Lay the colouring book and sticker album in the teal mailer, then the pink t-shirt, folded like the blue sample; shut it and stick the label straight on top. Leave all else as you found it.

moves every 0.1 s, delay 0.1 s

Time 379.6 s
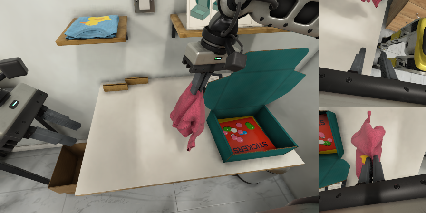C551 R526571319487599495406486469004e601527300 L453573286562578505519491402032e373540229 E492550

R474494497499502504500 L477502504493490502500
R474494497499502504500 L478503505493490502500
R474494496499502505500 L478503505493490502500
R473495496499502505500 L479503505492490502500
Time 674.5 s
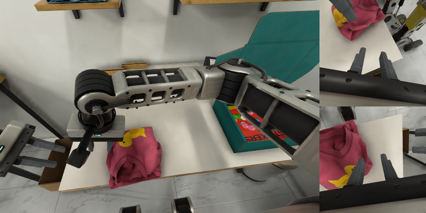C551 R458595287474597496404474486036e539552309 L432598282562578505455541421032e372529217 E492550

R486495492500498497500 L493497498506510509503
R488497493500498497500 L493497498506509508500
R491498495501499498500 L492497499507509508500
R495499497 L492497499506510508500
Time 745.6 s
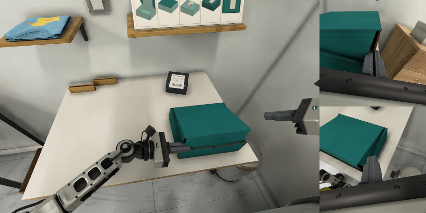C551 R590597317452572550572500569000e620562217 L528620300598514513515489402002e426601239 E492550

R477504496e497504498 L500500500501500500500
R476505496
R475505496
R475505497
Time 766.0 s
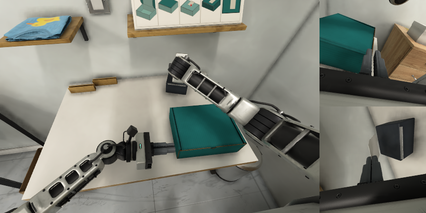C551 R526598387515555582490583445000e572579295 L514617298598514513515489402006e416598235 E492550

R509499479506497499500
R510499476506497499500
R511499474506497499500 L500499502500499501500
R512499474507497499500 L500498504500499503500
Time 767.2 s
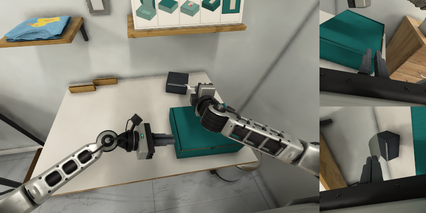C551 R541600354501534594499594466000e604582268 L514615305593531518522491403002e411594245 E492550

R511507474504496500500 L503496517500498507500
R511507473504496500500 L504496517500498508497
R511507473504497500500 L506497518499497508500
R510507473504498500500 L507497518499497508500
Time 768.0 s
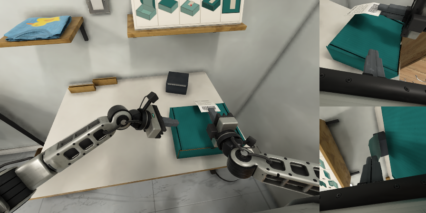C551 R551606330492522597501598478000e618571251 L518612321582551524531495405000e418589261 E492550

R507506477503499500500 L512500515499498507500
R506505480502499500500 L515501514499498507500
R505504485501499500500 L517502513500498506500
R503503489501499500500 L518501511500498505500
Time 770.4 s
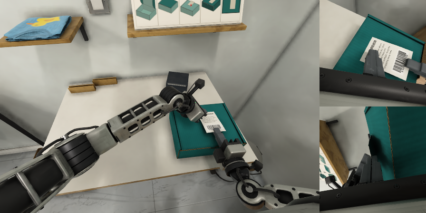C551 R555618316489517598502599483000e620570244 L549616336569567527537500407000e452582278 E492550

R500505499 L511506502
R500504499 L509506502
L506505501
R500501500 L503502500
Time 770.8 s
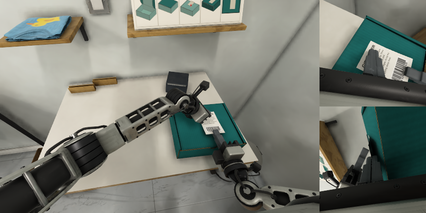C551 R555620316489517598502599483000e619572244 L554619337569567527537500407000e458581278 E492550

L501501500
hold
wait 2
L500502500
L500504500
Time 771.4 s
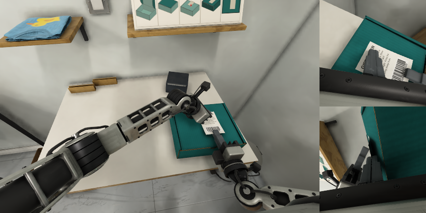C551 R555621316489517598502598483000e619572244 L554619337569567527537500407000e459581278 E492550

L500505500
L500504500
L500503500
L500504500
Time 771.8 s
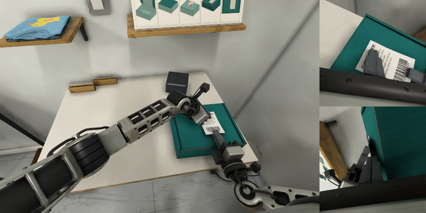C551 R555620316489517598502598483000e619572244 L554621337569567527537500407000e459581278 E492550

L500504500
L499506500500500500500
L499507500
L500500500500500500500
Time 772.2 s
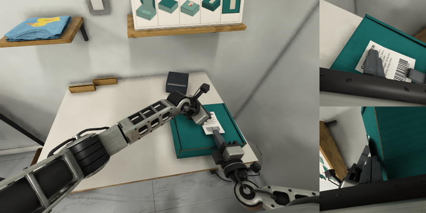C551 R555620316489517598502599483000e619572244 L555621337570566528537500407000e459582278 E492550

L499500500499500501500
hold
hold
hold
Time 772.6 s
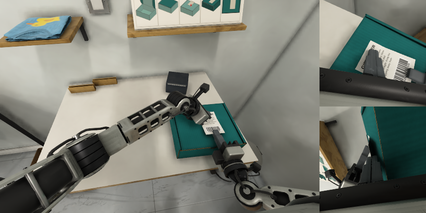C551 R555620316489517598502598483000e619572244 L554621337570566527537500407000e459581278 E492550

hold
hold
L499502500
L499503500
L499505500
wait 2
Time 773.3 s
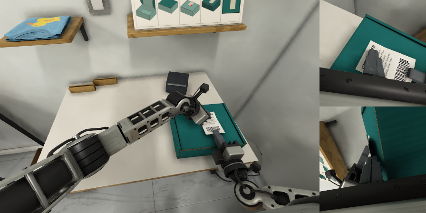C551 R555620316489517598502599483000e619572244 L554621337570566528537500407000e459582278 E492550

L499506500
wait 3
R500500500500500500510
R500499500500500500507
hold
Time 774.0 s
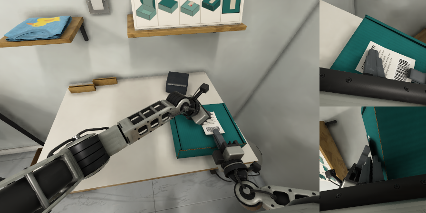C551 R555620316489517598502599483010e619572244 L555621337570565528537500407000e459582278 E492550

hold
R501500498
R501500496
R501500493
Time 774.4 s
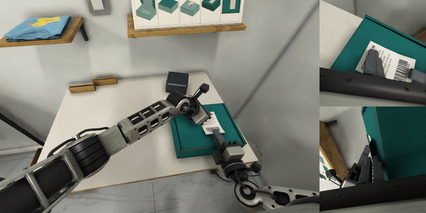C551 R555620316489517598502599483004e619571244 L555621337570565528537500407000e459582278 E492550

R501500492
R501499490
R501499489
R502498489
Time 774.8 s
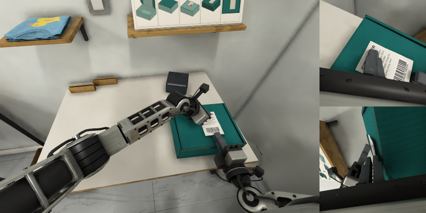C551 R556620312489517598502599483004e620571243 L555621337570565528537500407000e459582278 E492550

R501497490
R501498494
hold
hold
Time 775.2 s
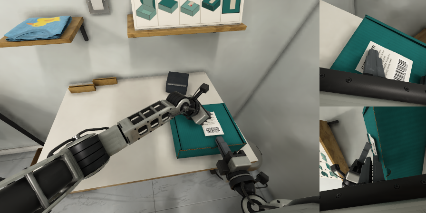C551 R556619308489517598502599483004e621569242 L555621337570565528537500407000e459582278 E492550

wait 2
L498503499
L499501498
L500499494
L501498488
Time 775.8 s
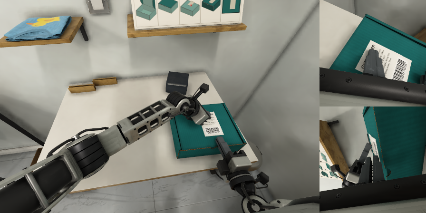C551 R556619308489517598502599483004e621569242 L554621337570566528537500407000e459582278 E492550

L501498484
L501500482
L501503485
L501505490
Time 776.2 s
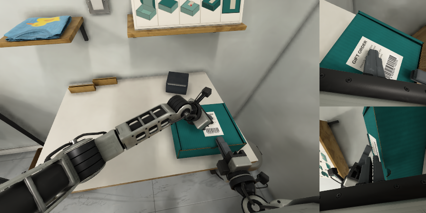C551 R556619308489517598502599483004e621569242 L555620330569566528537500407000e456584276 E492550

L501505496
L500505499
hold
hold
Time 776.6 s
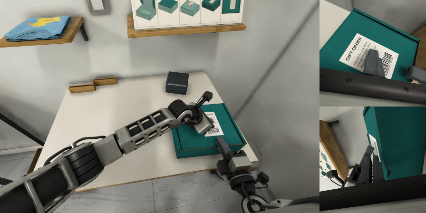C551 R556619308489517598502599483004e621569242 L555621328570566528537500407000e456586274 E492550

L499506500
hold
L499507499
hold
L498508500499500502500
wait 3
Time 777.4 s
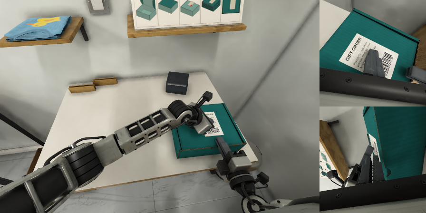C551 R556619308489517598502599483004e621569242 L555621328570565528537500407000e456586274 E492550

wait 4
L499505500
L499502499
L500501493
L500500487
L501499483
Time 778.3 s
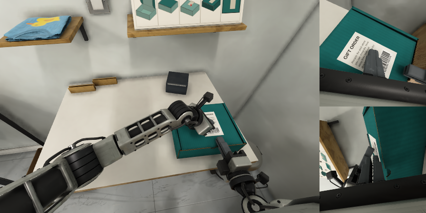C551 R556619308489517598502599483004e621569241 L555621325569567527537500407000e455586274 E492550

L502499482
L501503485
L501505489
L501505494
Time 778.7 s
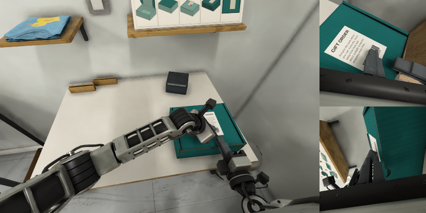C551 R556619308489517598502599483004e621569242 L556622319569567528537500407000e454589271 E492550

L499506498
L499507500
hold
hold
hold
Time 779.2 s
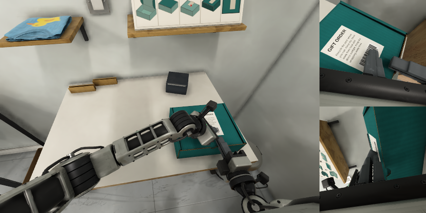C551 R556619308489517598502599483004e621569242 L556622318570566528537500407000e454590270 E492550

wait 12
L497501501
L496494501
L495485500
L492479499500500500519
L484480498
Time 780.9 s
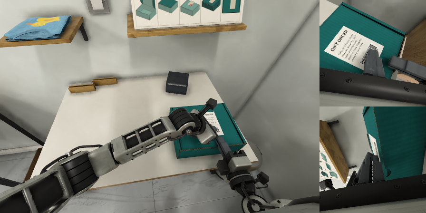C551 R556619308489517598502599483004e621569241 L554617317569567527537500407000e451589271 E492550

L477482496500500500533
L473485495
L472488495500500500517
L472490495
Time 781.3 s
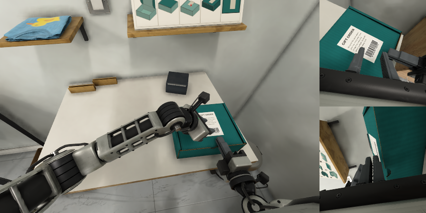C551 R556619308489517598502599483004e621569242 L544610315569567528537500407051e440589270 E492550

L472490494499500500517
L471490495499499500500
L471490495500497500517
L471491495500495501500
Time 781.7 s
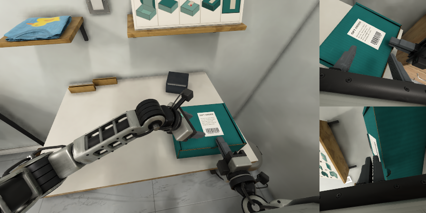C551 R556619308489517598502599483004e621569242 L532606313569567528538499407070e431589269 E492550

L471490495500493501517
L471491495500493501500
L470491495500493500506
L470492494500493500500
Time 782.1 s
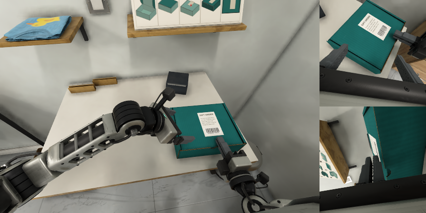C551 R556619308489517598502599483004e621569242 L519601311565567535546500411104e421589264 E492550

L471493494500493501500
L473493495499494501500
L476495495499494500500
L481496496500495500500
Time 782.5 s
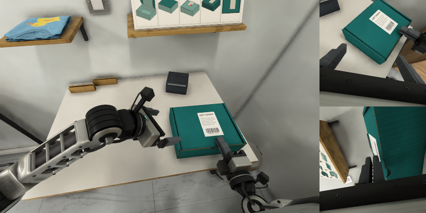C551 R556619308489517598502599483004e621569242 L506598308561568541555500417110e412588258 E492550

L486497497500497501500
L493499499
hold
hold
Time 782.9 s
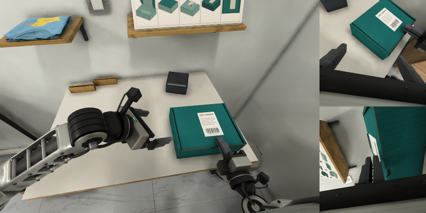C551 R556619308489517598502599483004e621569242 L500596307559568544560500420110e407587255 E492550

hold
R502495499
R505489499
R510484499
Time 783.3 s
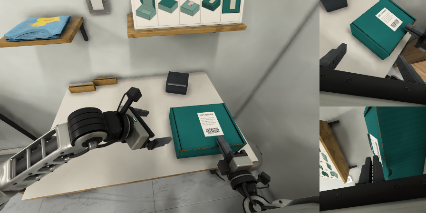C551 R557617307489517598502599483004e621568242 L500596307559568544560500420110e407587255 E492550

R515482501500499500518
R520483504500497500500
R524485506500496500525
R526488507500496500500
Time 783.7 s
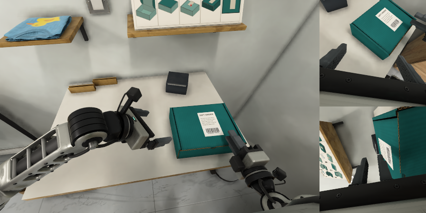C551 R564610308486518597502598483036e626557245 L500596307559568544560500420110e407587255 E492550

R526490508500496500516
R527490508501496500500
R528491507501496500517
R528491507500496500500
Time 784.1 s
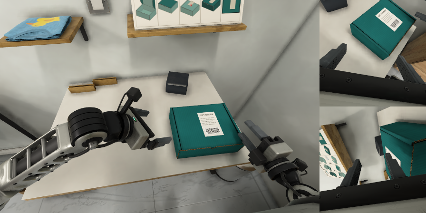C551 R576605312480517596503599483068e630540250 L500596307559568544560500420110e407587255 E492550

R528491506500496500516
R527491506500496500500
R527492506500496500516
R528493506500496500500
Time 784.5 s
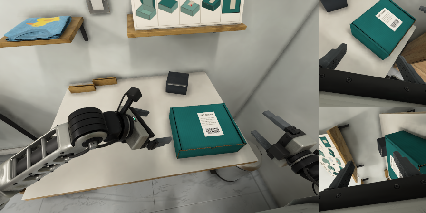C551 R589601315473517595504598483101e629526255 L500596307559568544560500420110e407587255 E492550

R529493505500497500507
R527494505500497500500
R524495505500497500500
R519497503500497500500
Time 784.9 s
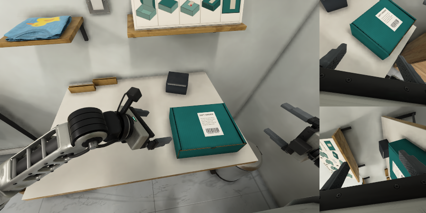C551 R601598317468517593505598483110e628518257 L500596307559568544560500420110e407587255 E492550

R514498502
R507499501
hold
R500500500
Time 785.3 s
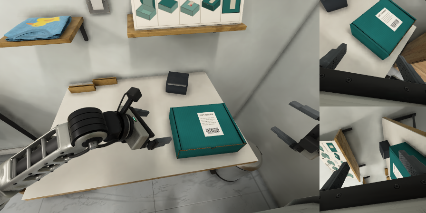C551 R606597318466517592505598483110e627516258 L500596307559568544560500420110e407587255 E492550

hold
hold
hold
hold
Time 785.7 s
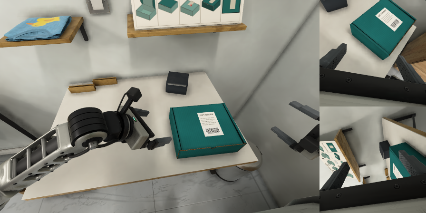C551 R606597318466517592506598483110e627516258 L500596307559568544560500420110e407587255 E492550

hold
hold
hold
hold
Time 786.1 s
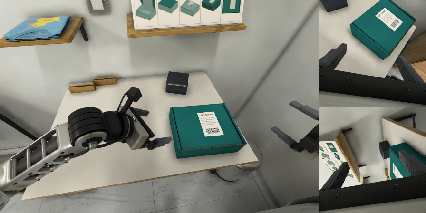C551 R606597318466517592506598483110e627516258 L500596307559568544560500420110e407587255 E492550

done
